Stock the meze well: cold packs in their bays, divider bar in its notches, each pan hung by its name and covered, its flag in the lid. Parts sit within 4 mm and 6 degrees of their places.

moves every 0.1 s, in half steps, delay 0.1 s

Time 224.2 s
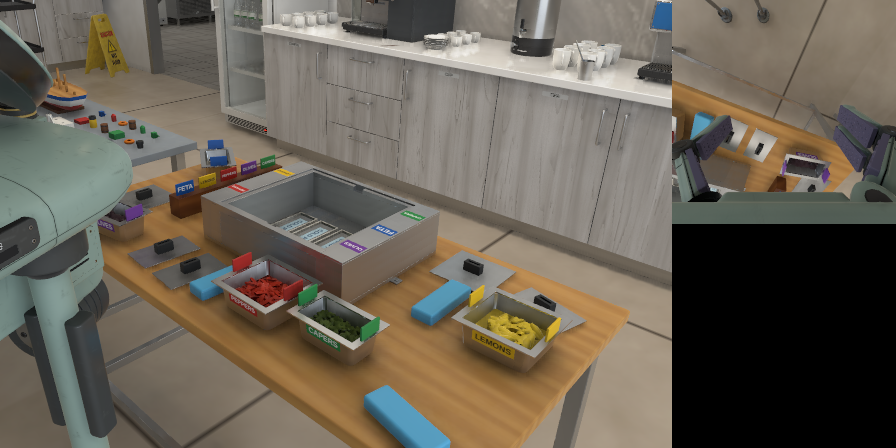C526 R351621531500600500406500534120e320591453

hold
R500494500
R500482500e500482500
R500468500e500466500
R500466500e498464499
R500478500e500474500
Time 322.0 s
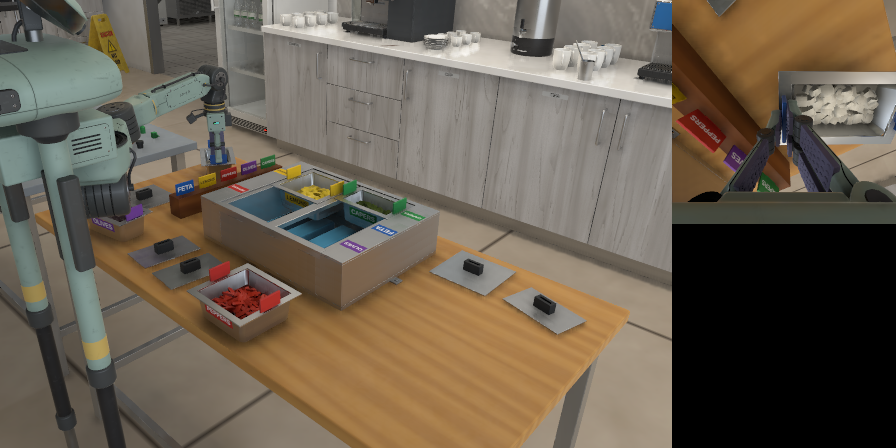C526 R413661695501600499478501597005e366612618

R512428489503498502500e503464495
R522418476504496500500e499460494
R535416461503494499500e495460492
R545418448502494501500e497458491
R555428440502492501500e500464493
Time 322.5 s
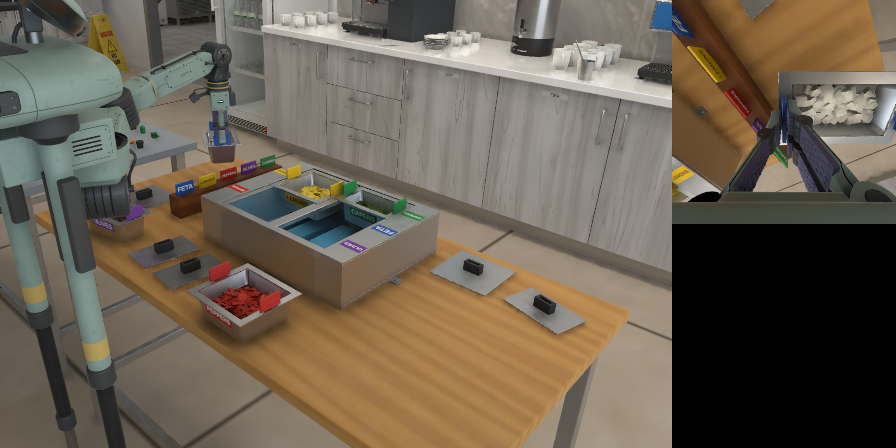C526 R420641687500600500473500596005e367602617

R562436433502492501500e503468492
R563444431503492499500e503476495
R566450426501490498500e508476495
R569456423500490500500e515476495
R569462423500490500500e519476496
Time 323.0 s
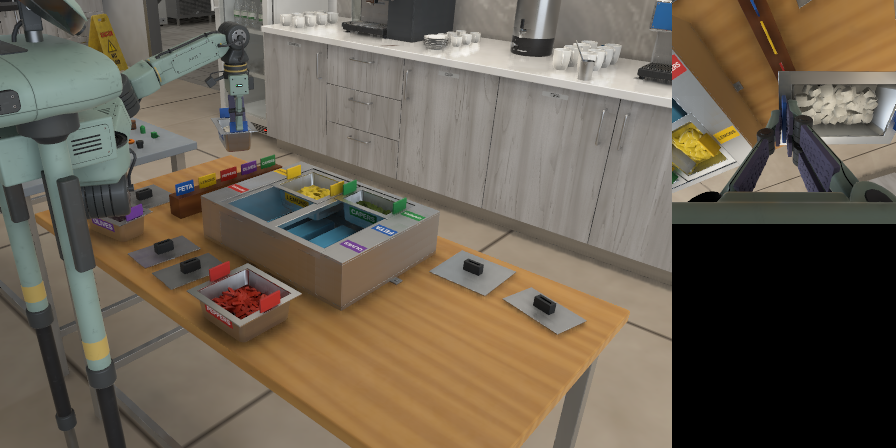C526 R437626667500600500465500594005e369595616

R570466424503490499500e523478498
R572468421503490499500e527480498
R572472421502490501500e533480497
R571476422500490500500e538478496
R571478422500490500500e541478495
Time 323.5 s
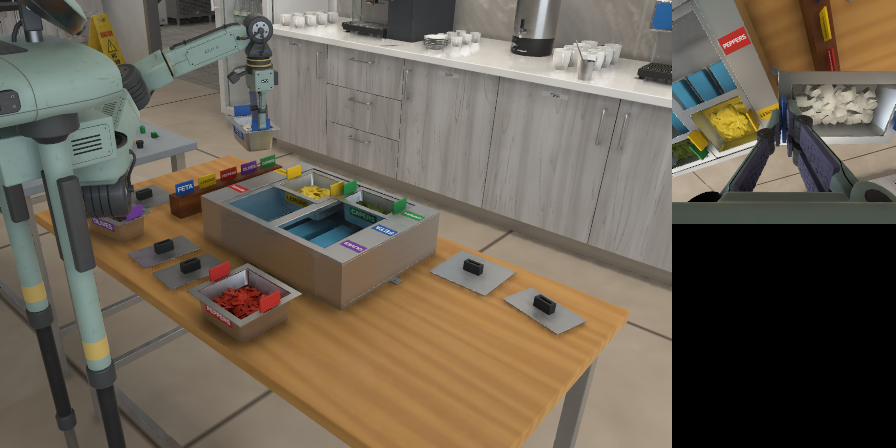C526 R454619648500600501456499590005e375590615

R572478421502490501500e547478494
R574480419503490499500e551480495
R572486421503490499500e555482492
R574488419502490501500e555480488
R574488419502490501500e562480485
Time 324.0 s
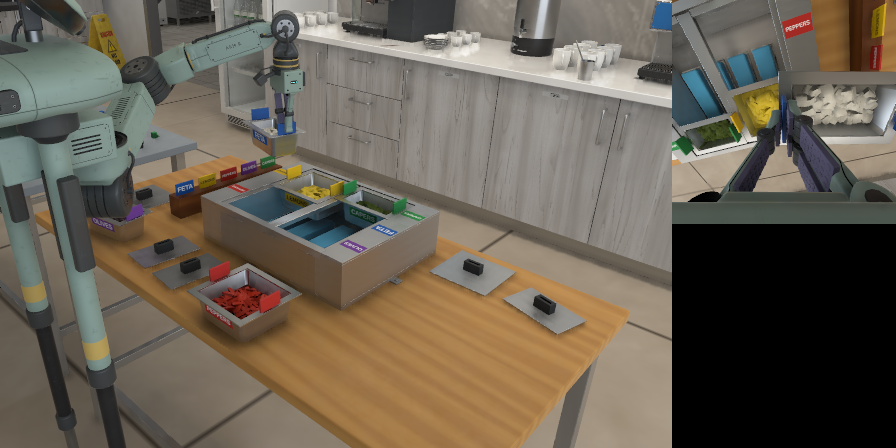C526 R473615626499600501448499585005e388585613

R574490419503490499500e565482484
R574494419503490499500e567484481
R572496421502490501500e569486478
R575498417502488501500e574488474
R571502419502490501500e571488472
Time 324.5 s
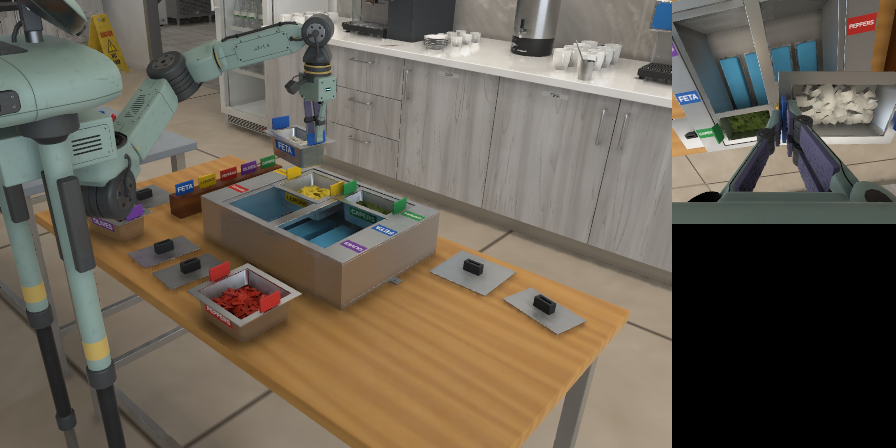C526 R495614602499600501438498578005e410581607

R571506419503490499500e570492469
R572508421503490499500e572496465
R572512421502490501500e575500460
R571520422502490501500e575504458
R566526426503490499500e566508459
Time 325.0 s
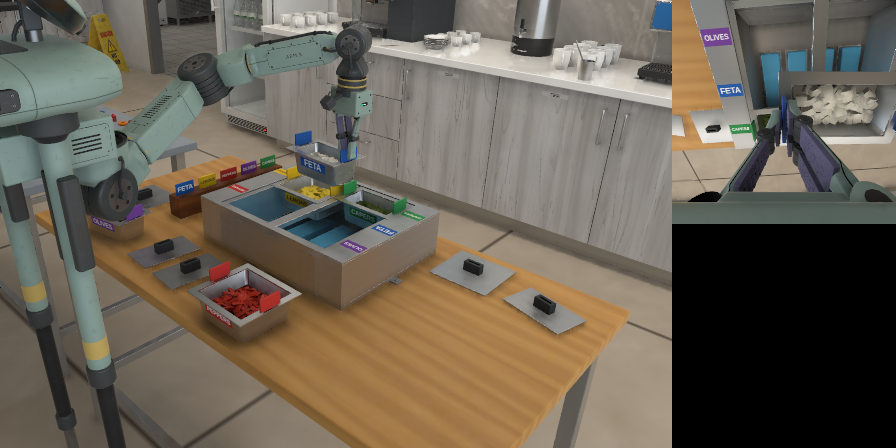C526 R512617582498600501431498573005e426580600

R558534435503492499500e556514465
R546542447502494501500e547518471
R530546465502494501500e531520484
R515540484e515516495
R504530493e503512502
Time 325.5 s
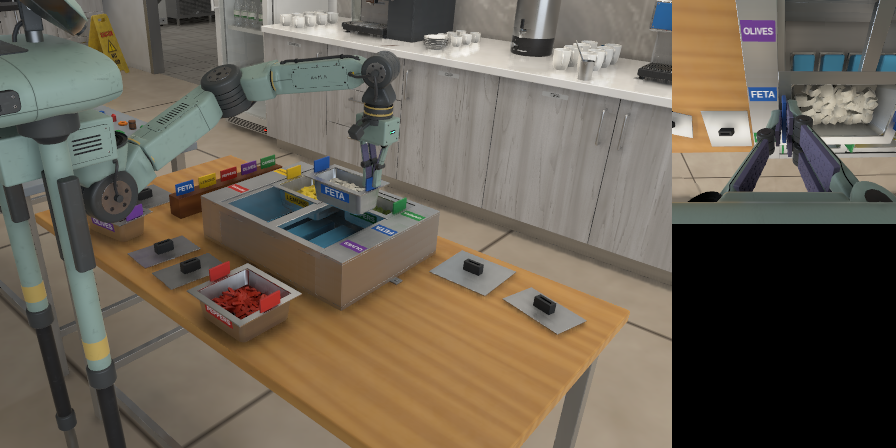C526 R525628568499600502426498568005e440584591

R501518498e502508501
R499506502e500502500
Re501500498
hold
hold
R500498500
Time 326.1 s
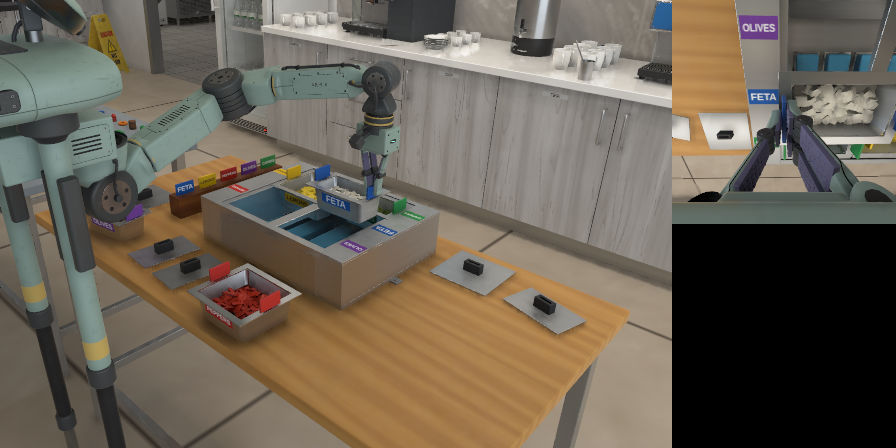C526 R525632567499600502427498568005e441586592

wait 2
R496506500
R491516499
R493534500
R497550501e499518509
R500554500e500518507
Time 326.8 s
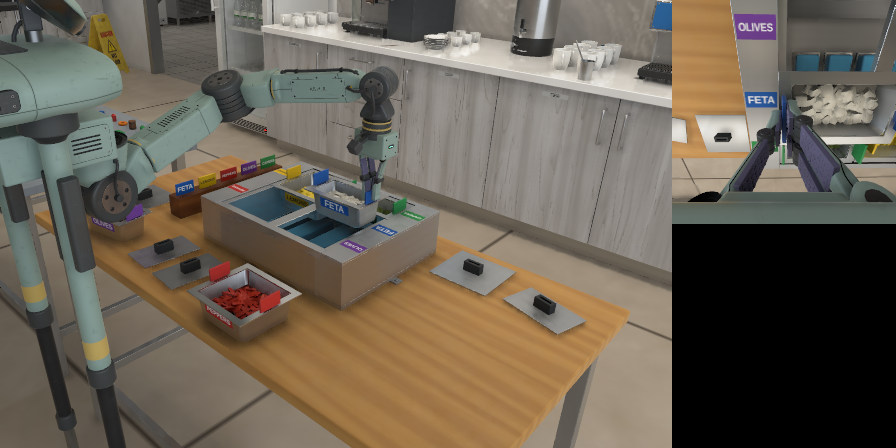C526 R524638567499600502427498568005e440590595

R500550500e500520507
R500538500e501518506
R498526499e503512502
R498518499e502508501
R499512502e500504500
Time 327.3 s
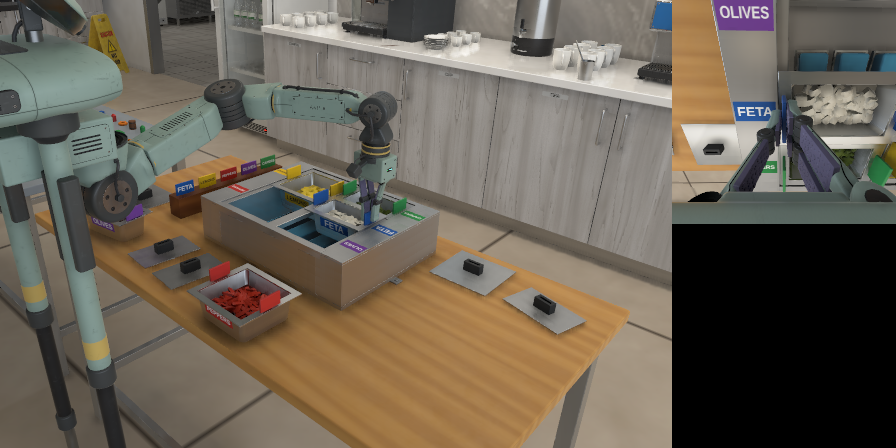C526 R524649567499600501427498568005e440594597

Re501500498
R500500500
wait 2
R500502500500500500510
R500502500500500500509
hold
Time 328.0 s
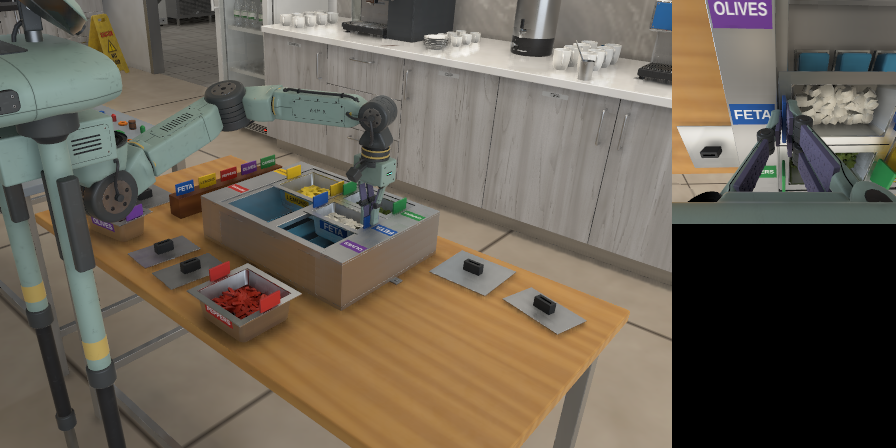C526 R524650567499600502427498568007e440594597

hold
hold
R500500500
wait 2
R500492500
R500480500
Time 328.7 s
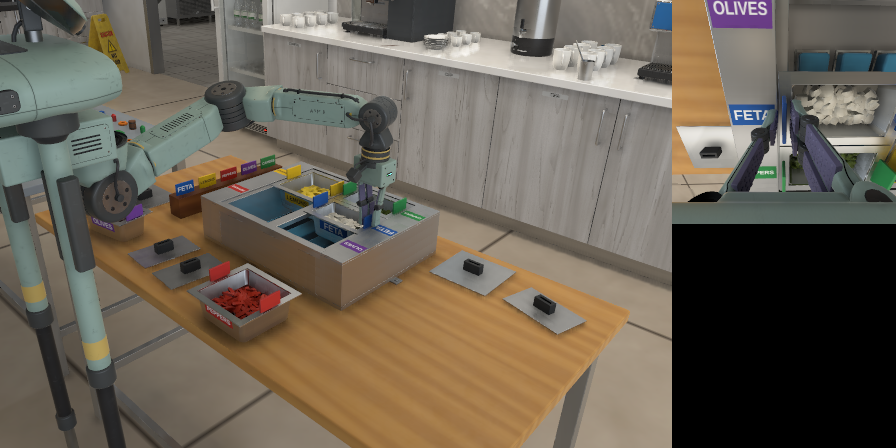C526 R524651567498600502427498568015e440594597

R500464500
R500454500
R500454500e499476490
R501458498e500476488
R500470500e500484493
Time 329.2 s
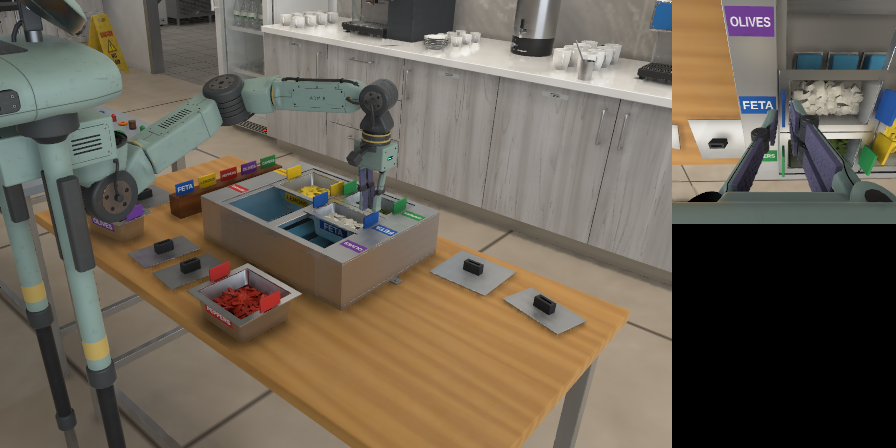C526 R524640567499600502427498568015e440590595

R498484499e499492497
R500494500
hold
hold
hold
B496499500
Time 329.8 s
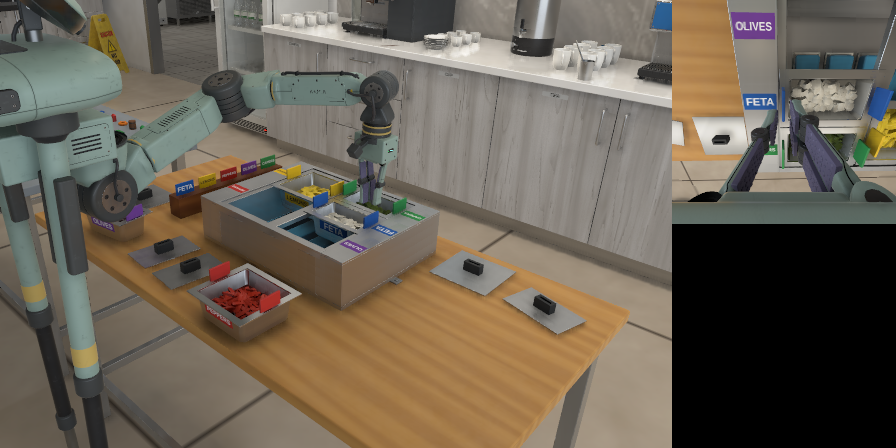C526 R524637567498600502427498568015e440588594

B486496500
B471492500
B457488499
B449486499
B445485499
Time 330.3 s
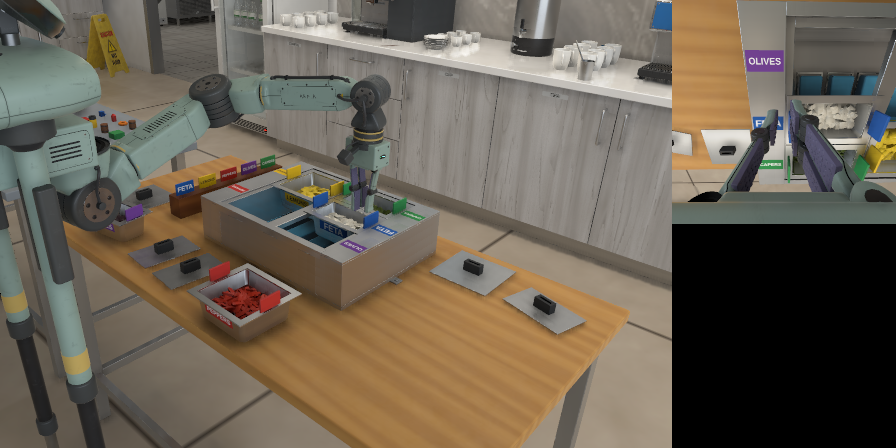C526 R516637551498600502427498568015e432588578

B449486500
B456488500
B469491500
B486496499
hold
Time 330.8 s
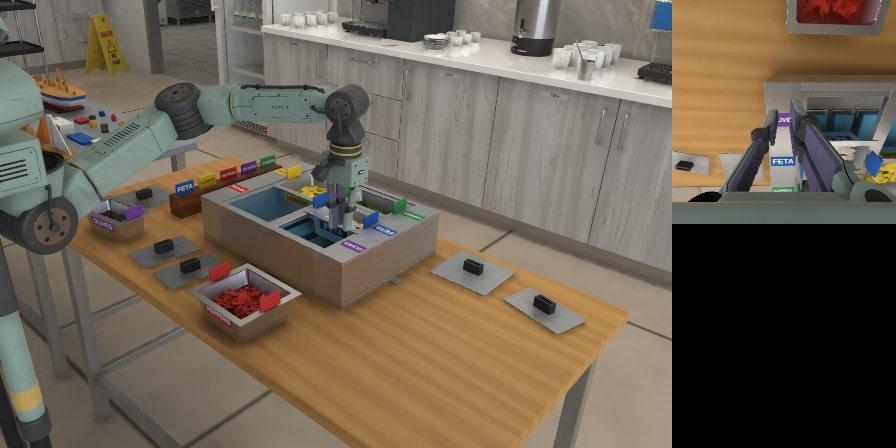C526 R506636532499600502427498568015e423588561

hold
hold
hold
hold
hold
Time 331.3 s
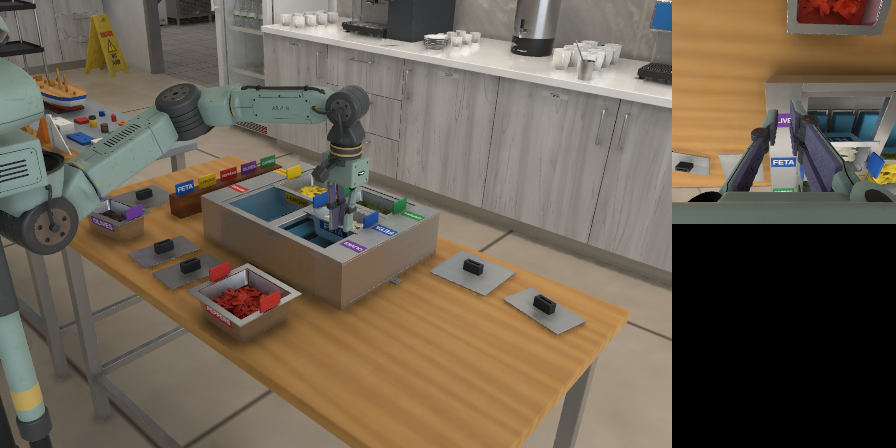C526 R507637533498600502427498568015e423588560

R491502499500500500509
R479506499
R462510497
R443514497
R423516494
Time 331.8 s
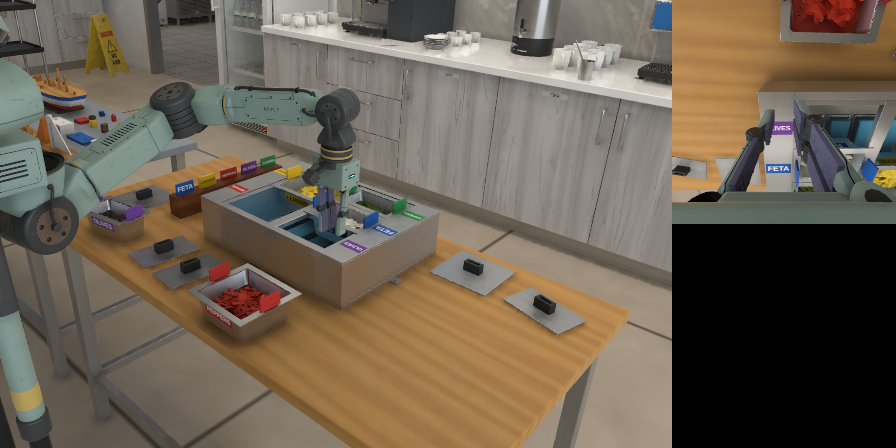C526 R499639532499600502427498568024e416588565

R407516493e425492542
R398514492497500501500e417490540
R392512490e418512542
R392512490e423530543
R396512492499502502500e425526535
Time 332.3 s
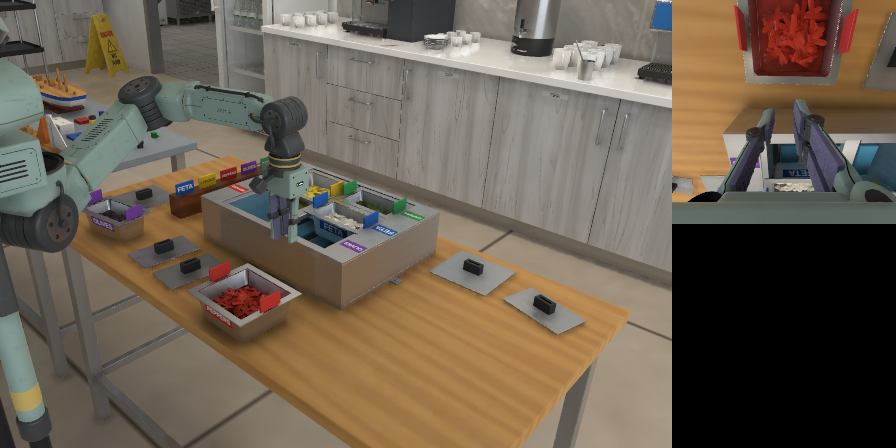C526 R475642531500600502427499568024e399588575

R394512491e417516530
R398514492497500501500e418512521
R410518492e426512515
R423524494498500503500e440516512
R447530494e459516509
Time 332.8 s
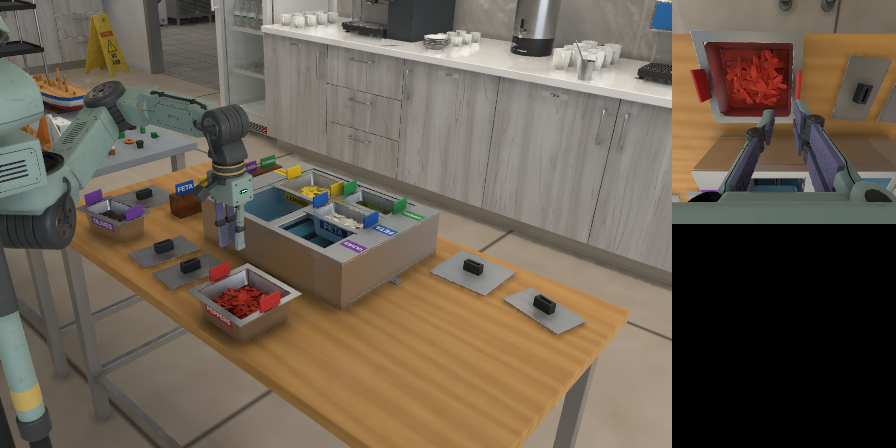C526 R447647529501600501427500569024e374594583

R469534497
R484528499
R496518500
hold
hold
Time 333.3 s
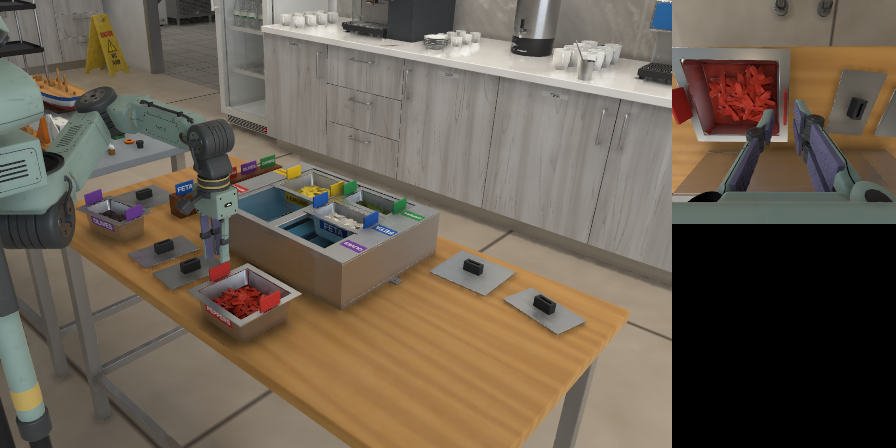C526 R442653528500600500427500569024e371596584

hold
hold
hold
R501500503
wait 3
R500508500
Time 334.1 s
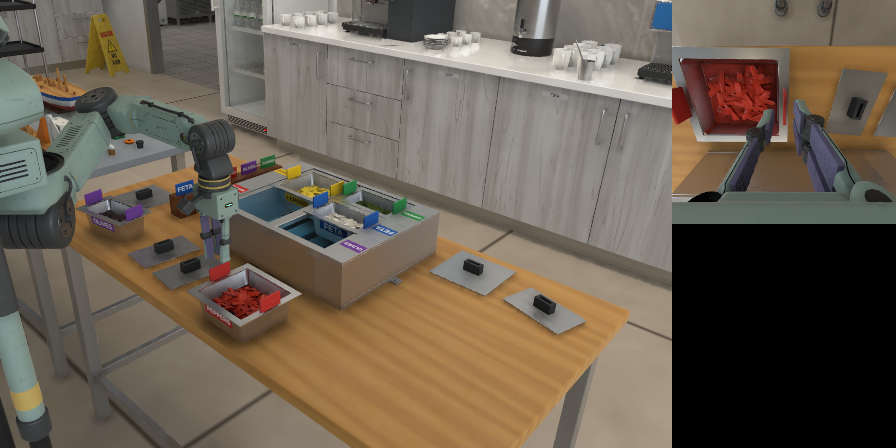C526 R442653529499600500427499569024e371597584

R497516501499502497500
R497526501
R499534502
R500536500
R500530500500500500476
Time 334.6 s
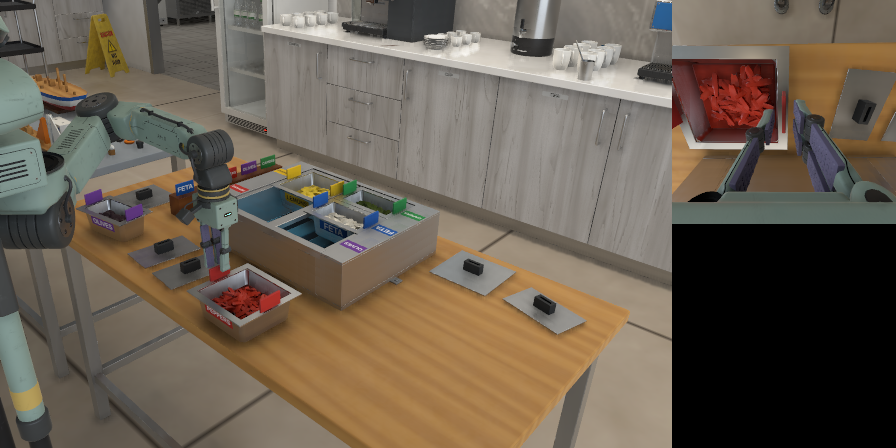C526 R442661529500600500428500569024e371601585

R500520500
R500512500
R500506500
hold
hold
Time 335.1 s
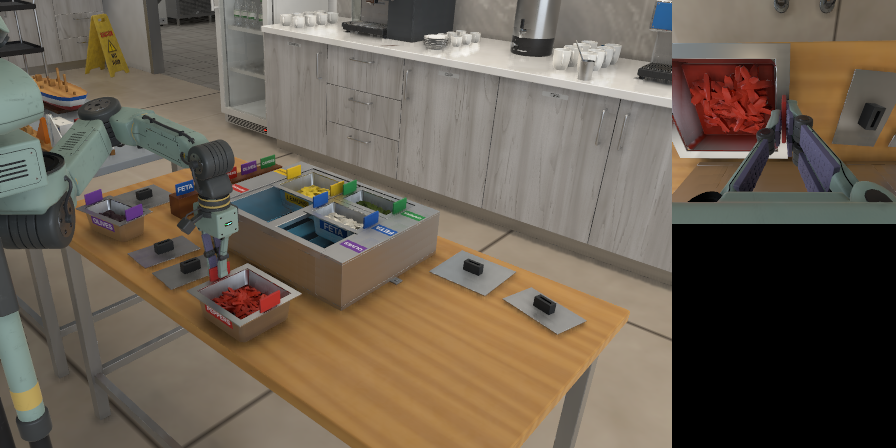C526 R442664529501600500428500569005e371602585

R500494500
R500484500
R500468500
R501452503e495474492
R502432508e485470493
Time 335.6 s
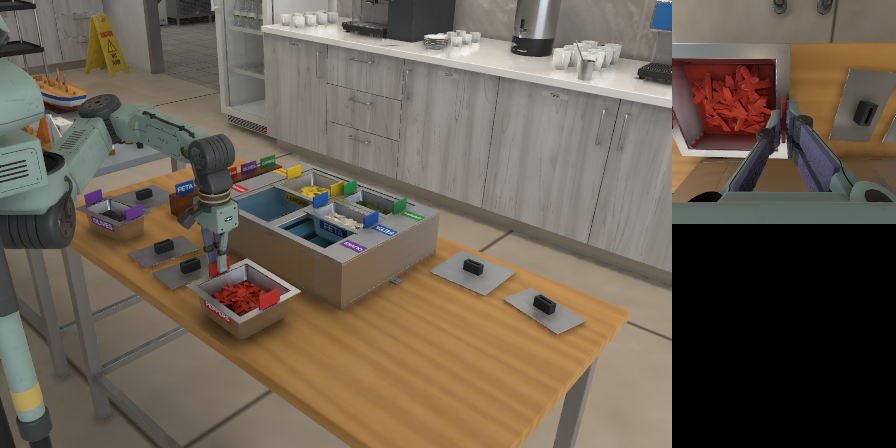C526 R442658529499600501428499569005e371599584

R502418516e481472493
R502412530e473476494
R503410547e471478493
R505416563e467484496
R505428574e470490495
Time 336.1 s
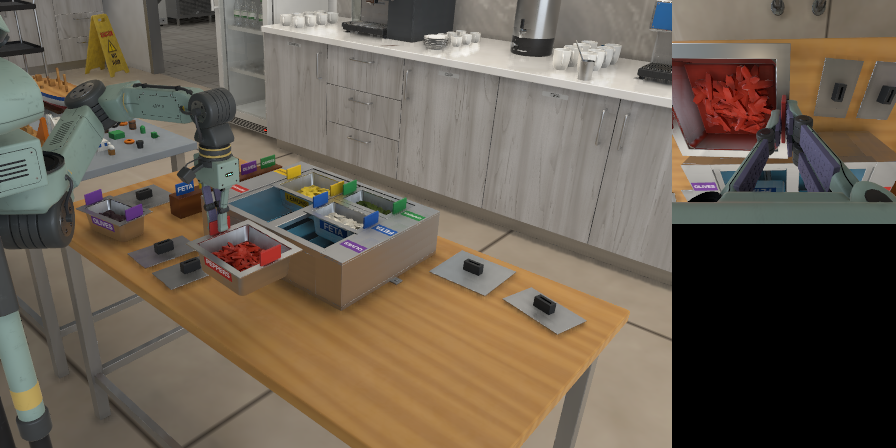C526 R442638537499600500428499570005e367593583

R504438586499498497500e472494496
R505450591e477502499
R506460599e479500499
R504470600e473478490
R506478601499498497500e478478490
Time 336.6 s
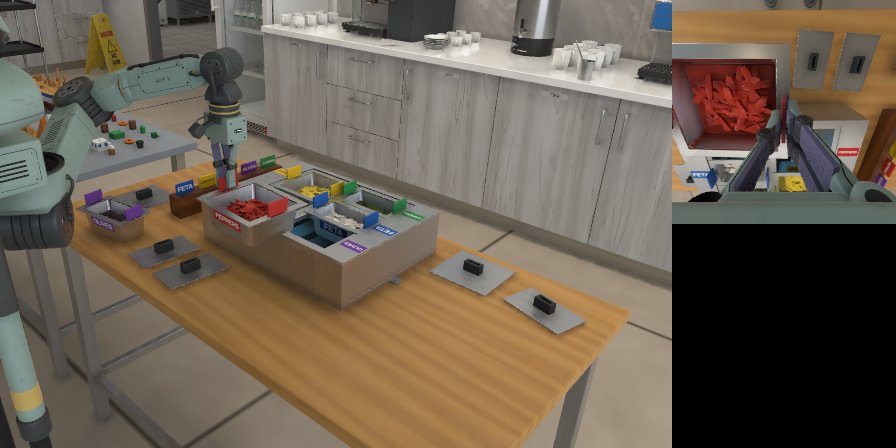C526 R444624561499600500428500569005e361591582

R507482604e489498498
R506492606e500512504
R506498606e506514506
R506504606e510516506
R506510599499498494500e515516507
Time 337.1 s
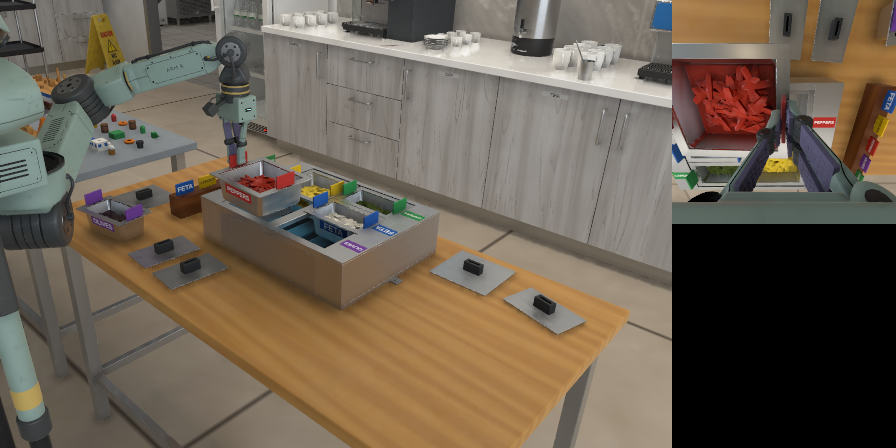C526 R446622593499600499427500568005e362590582

R505516589e515516507
R504520576e513516506
R504526553e510518506
R503530533e503520507
R502524516e501514506
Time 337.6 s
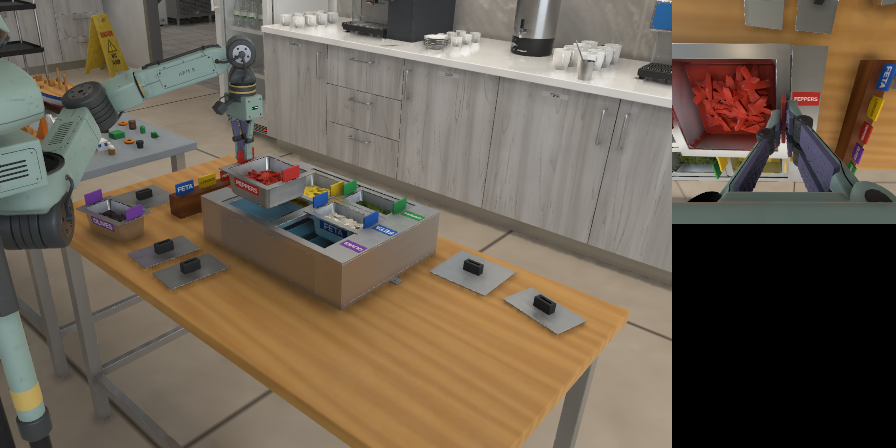C526 R447629610500600500426500568005e365595583

R502514504e496510502
R501504498e499504502
hold
hold
R500496500496500495500
hold
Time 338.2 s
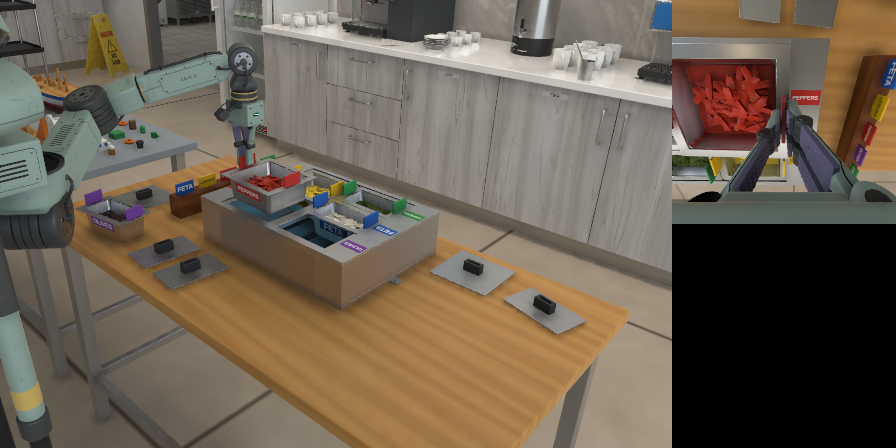C526 R447632611500600500427501568005e365596584

hold
hold
R498504499497500498500
R497516498495502497500
R496536500
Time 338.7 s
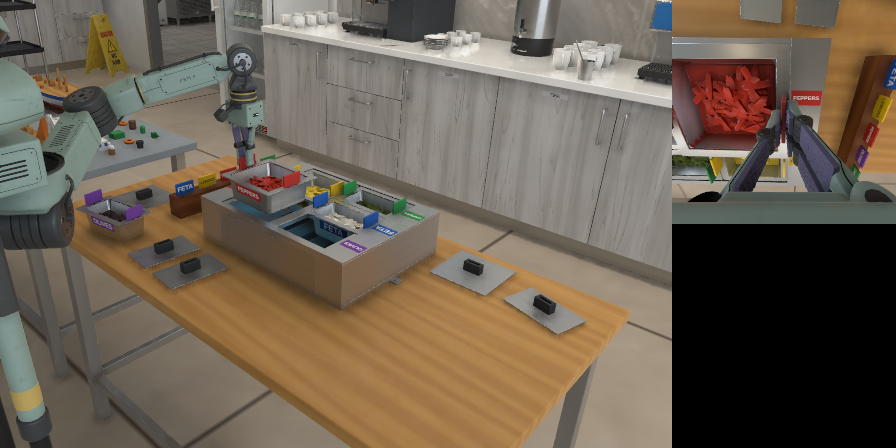C526 R447633611501600498427502568005e364596584

R498550499498500496500
R500554500e487528506
R500548500e492520505
R498538499
R499528497
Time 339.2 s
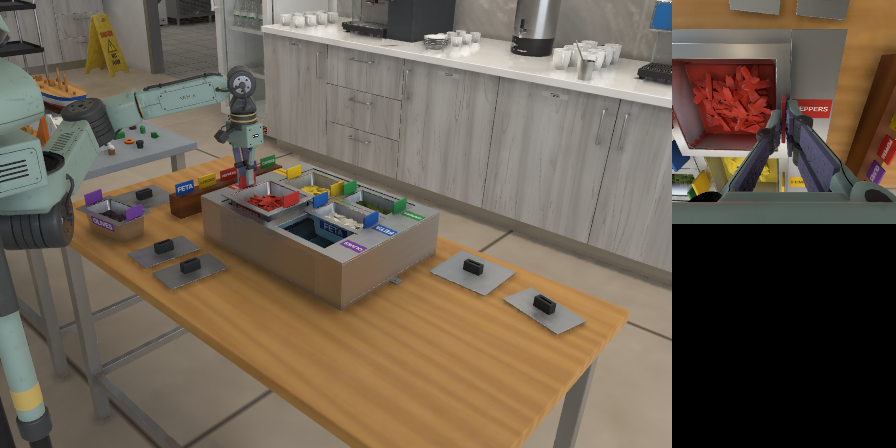C526 R447648611502600498427503568005e361604585

R500516500
R500510500
hold
hold
hold
hold
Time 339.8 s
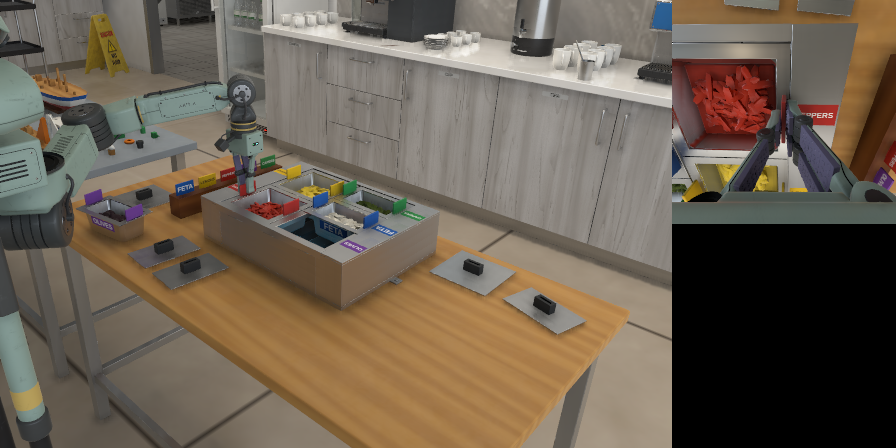C526 R447651611502600498427503568005e361606586

R500502500500500500510
R500502500500500500509
hold
hold
hold
hold
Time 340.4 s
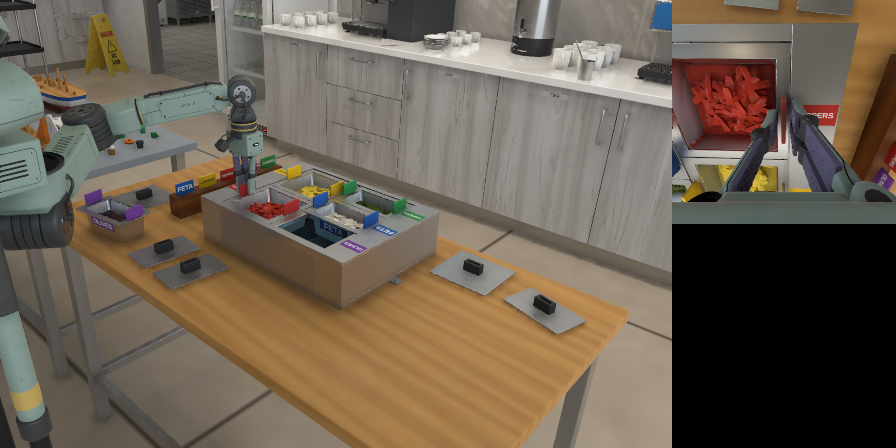C526 R447651611502600498427503568015e361606586

R500490500
R500478500
R501462498
R498452499500500500509
R488454497
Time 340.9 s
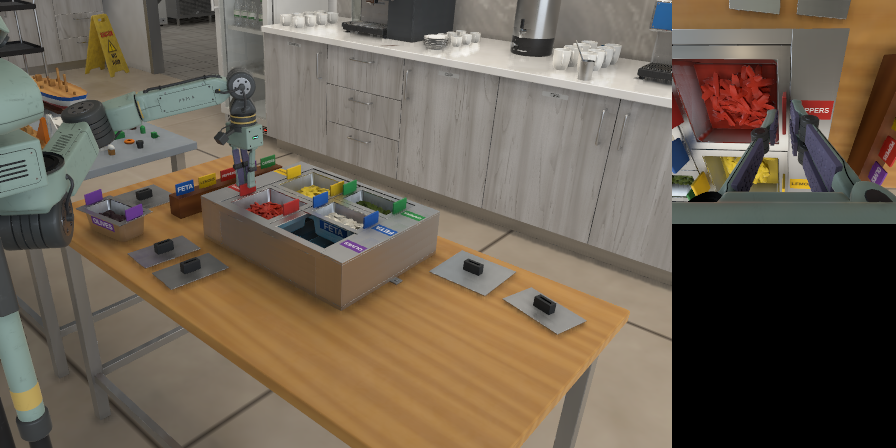C526 R447645611502600498427503568015e361604585

R470462495500498500500e477472492
R443474489499496502500e444458483
R419486486499494502500e420462477
R404496483502494501500
R395502482502494501500
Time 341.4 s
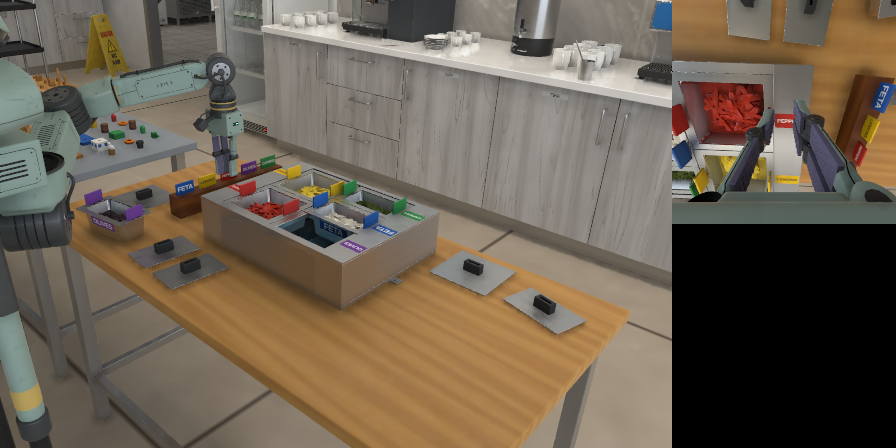C526 R430637608502600499424502565024e345596581

R390506482499492502500
R391512480499492502500e403512462
R391516480499494502500e408508455
R391518480499494502500e409504446
R390522482499494502500e412490434
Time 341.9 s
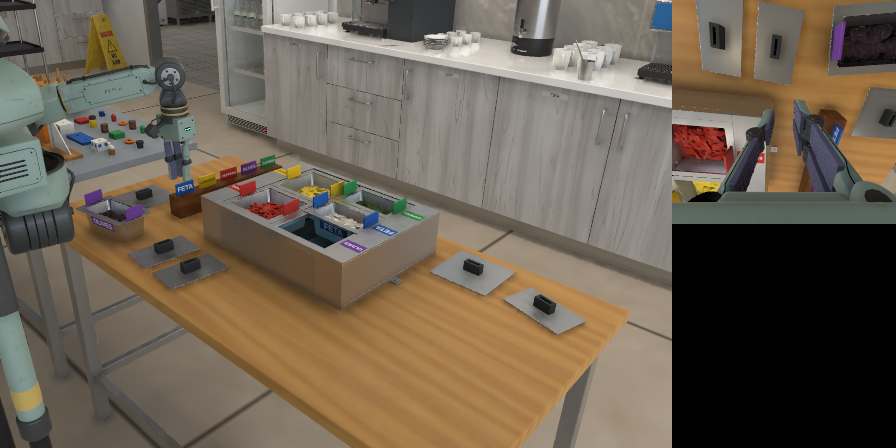C526 R401641603501600500420501560024e318598570

R395526482499492502500e418490431
R404528483500494504500
R422530485499496502500
R444534490499496502500
R461536494
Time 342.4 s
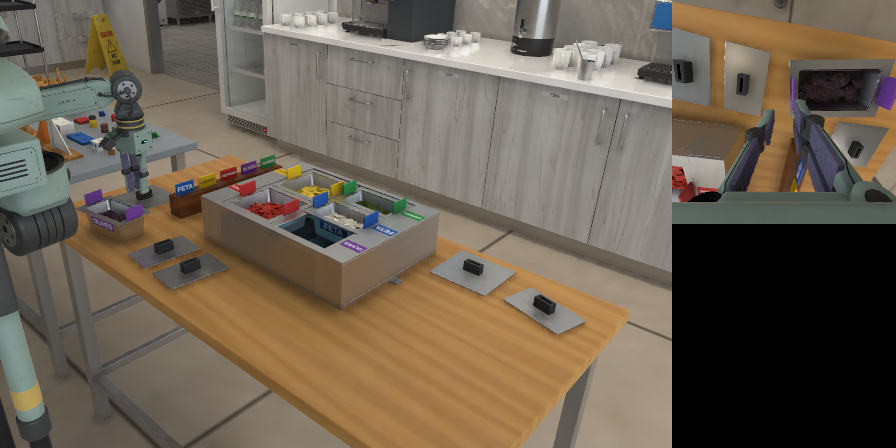C526 R378649600500600500417500556024e300601555

R482528498
R494520498
R500510500
Re499492497
hold
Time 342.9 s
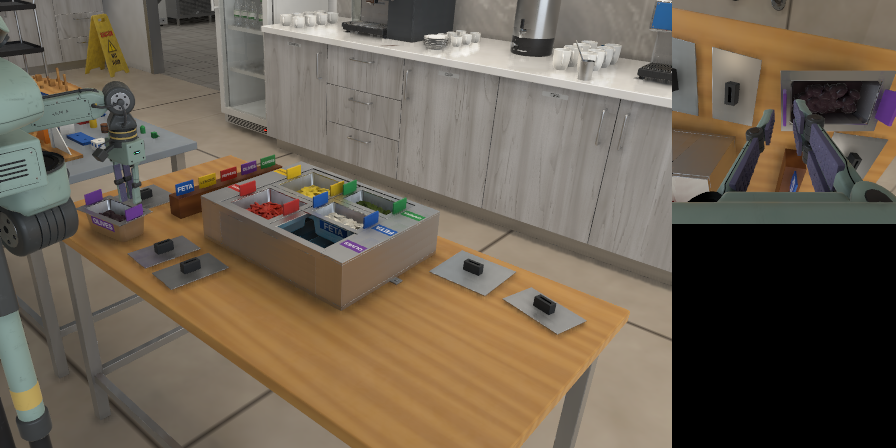C526 R375653599500600500417500556024e299603553

hold
R499506502
R501514503501498498500
R501528503
R500536500
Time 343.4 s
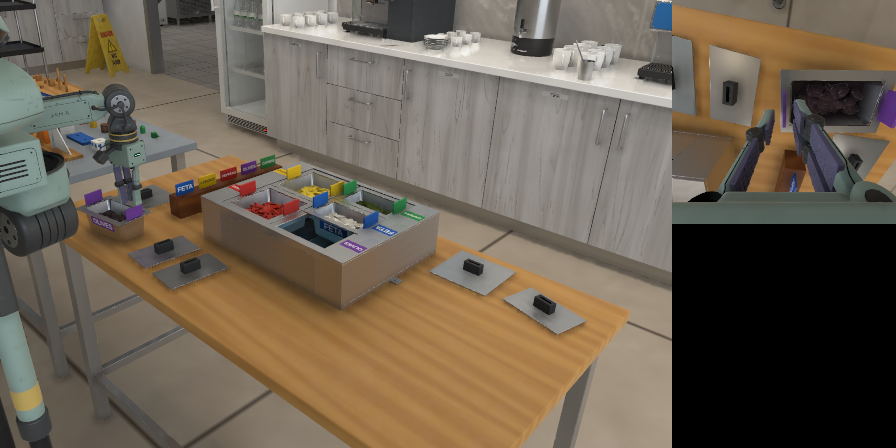C526 R375656600500600500417500555024e298604553

R500536500
R500530500500500500476
R500520500
R500514500
hold
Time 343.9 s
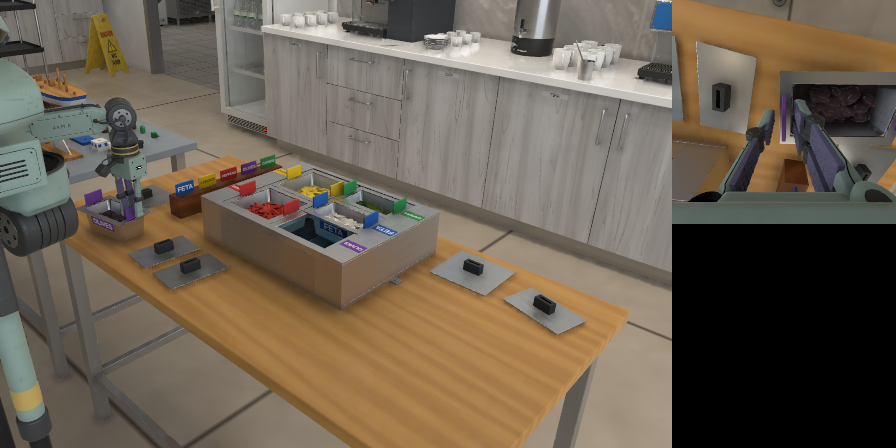C526 R375663600500600500417500555024e298608554

hold
hold
hold
hold
hold
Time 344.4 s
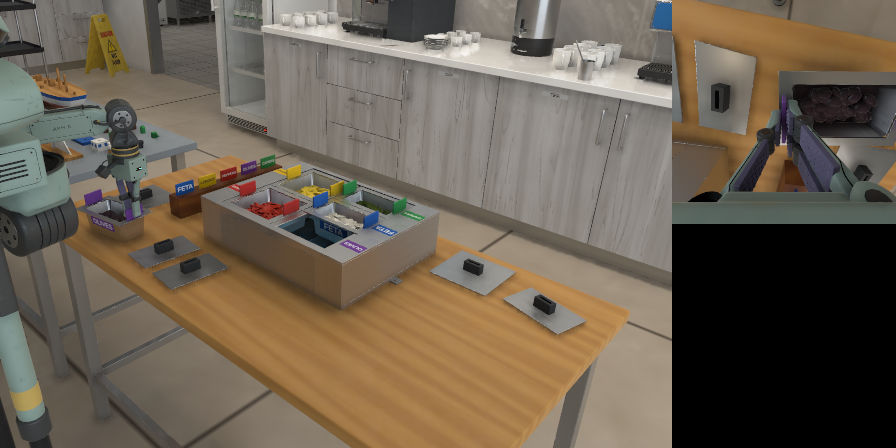C526 R375664600500600500417500555005e298609554

hold
hold
R500492500
R500482500
R501466498
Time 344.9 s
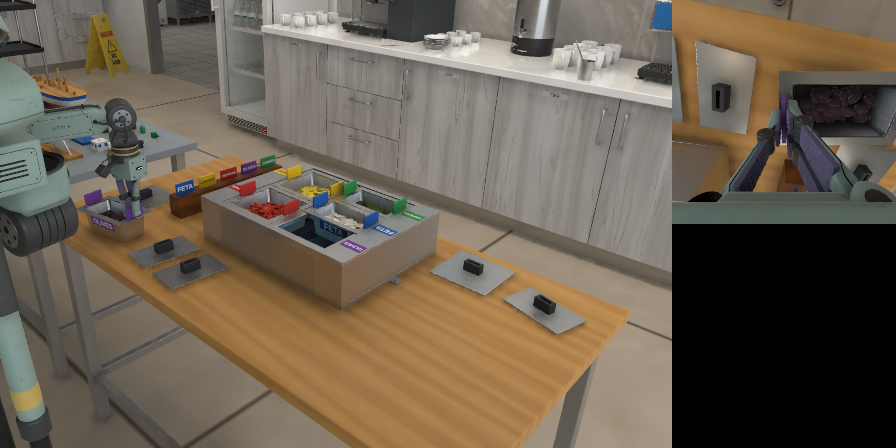C526 R375662600501600500417501555005e298608553

R507452497e509470504
R525436490e520460513
R544428483501502503500e529454521
R563434476501504503500e541450529
R579436470502504501500e551450535
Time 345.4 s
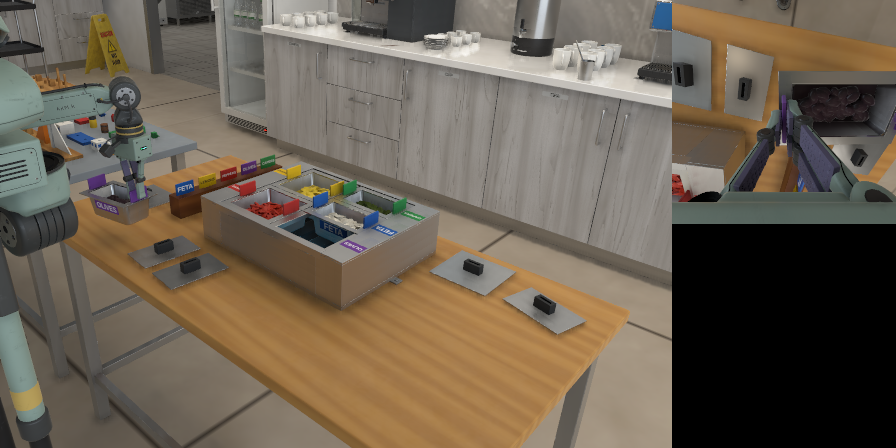C526 R384646596501600499417501556005e304598557

R588442466503504502500e558454540
R591448466e567456540
R594454465502504501500e572458539
R592458464e574458533
R598460463502504501500e581458533
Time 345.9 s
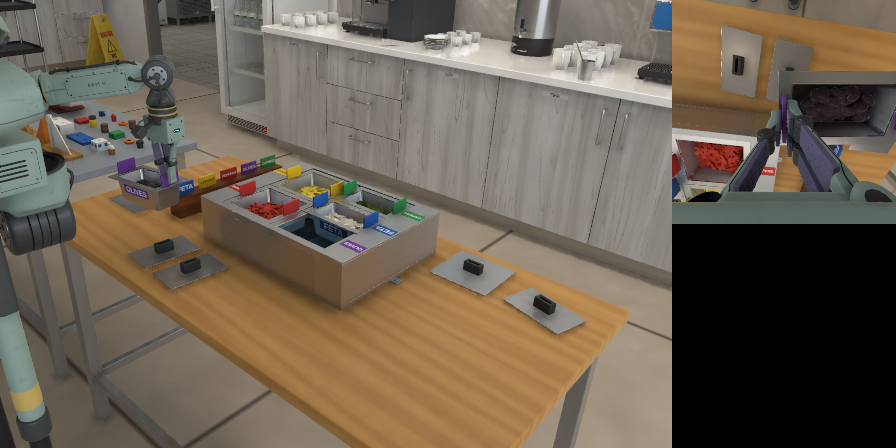C526 R406634587500600500419500558005e317589566

R598464463502504501500e586460529
R598466463502504501500e592482535
R599468461502504501500e598498539
R599472461502504501500e599490528
R598474463503504499500e598476513
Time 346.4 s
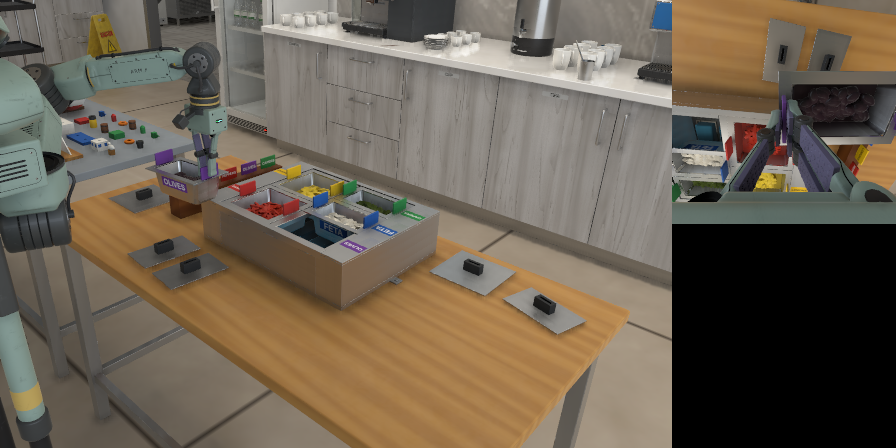C526 R433625577499600500421499561005e342583575

R598476463503504499500
R600478462502504501500e609500511
R601480461502504501500e612508508
R599484461e606496494
R599486461503504499500e602488482
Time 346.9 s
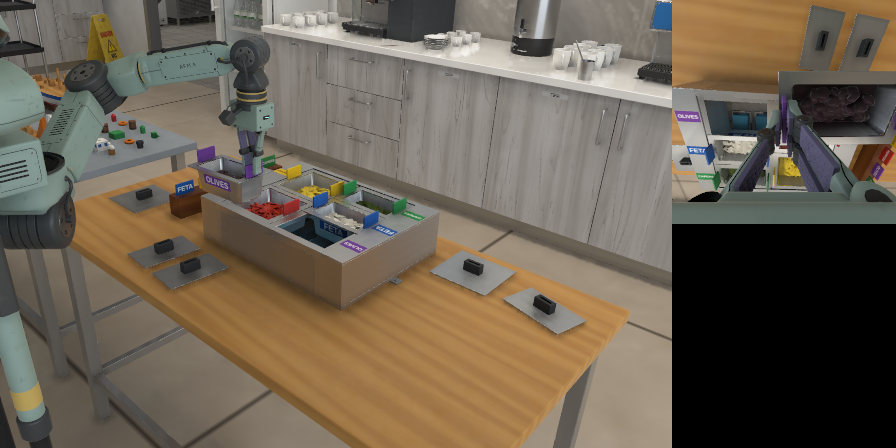C526 R463619565499600500423499564005e377580577

R599488461503504499500e602490475
R600494462502504501500e602494471
R603498462502504501500e605498463
R600506462503504499500e600504459
R595514463e594510458
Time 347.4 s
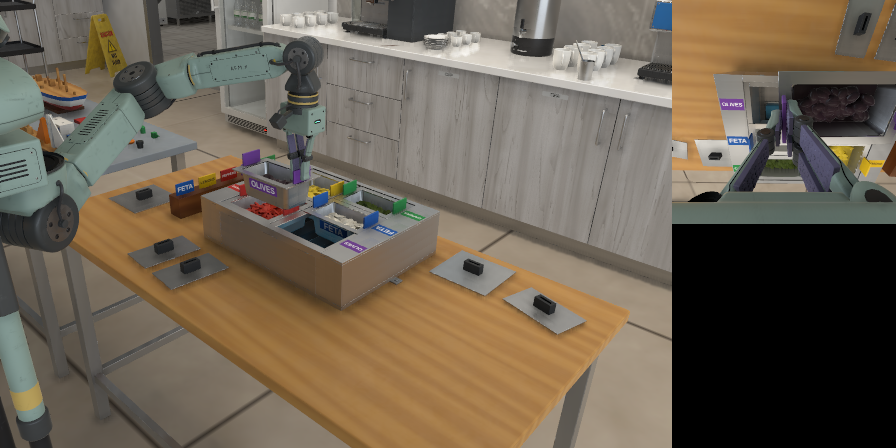C526 R490619554498600500426499567005e404580568

R585526467503502499500e583516460
R571536474503502499500e567520467
R545542486503502499500e540522483
R522542492e519520496
R506532499e505512503
